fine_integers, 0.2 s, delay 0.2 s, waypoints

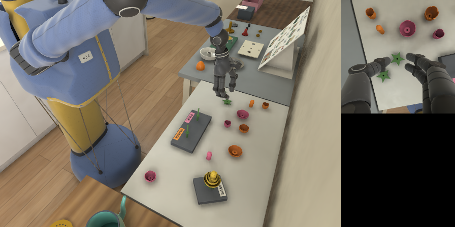R 808 160 74, 33 -3 -94, -30 -95 -7, 37, tips 0 -31 176, 15 29 178, -15 29 178. Base. Camera 939 -704 749, -32 63 -70, 89 46 0
80765,15986,7439,-30399,4878,-5246,3724,0,-3063,17644,1517,2914,17830,-1517,2907,17829,0,0,0

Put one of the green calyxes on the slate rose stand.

81596,16499,4581,-31191,4861,-981,3736,0,-3086,17652,1517,2912,17837,-1517,2912,17837,-89,15,-1
